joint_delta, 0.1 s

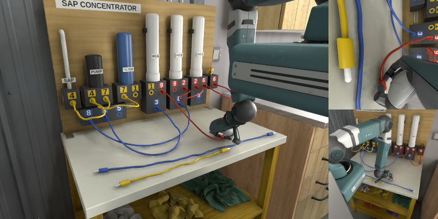R joints 19 79 118 -68 -55, 456 -160 2, 21 -60 -77, 93 37 -4, 2, tips 19 34 106, 18 59 108, 6 44 63. Torso joints 877. Camera -136 478 404, 82 -48 -32, -51 -86 1

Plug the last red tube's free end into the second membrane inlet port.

R498507498485484498t500505497i501495498m500500500
